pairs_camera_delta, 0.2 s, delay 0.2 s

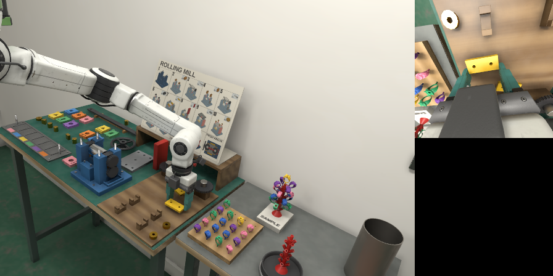R -98 215 1107, -12 88 46, -82 -35 46, 65. Base. Camera 741, 12 -88 -46

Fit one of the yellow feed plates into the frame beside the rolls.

position x=-39 y=-79 z=-1 rotation rx=-0.1 ry=+0.4 rz=+0.3 grip=-10 | base forward=+0 left=+0 turn_left=+0.0
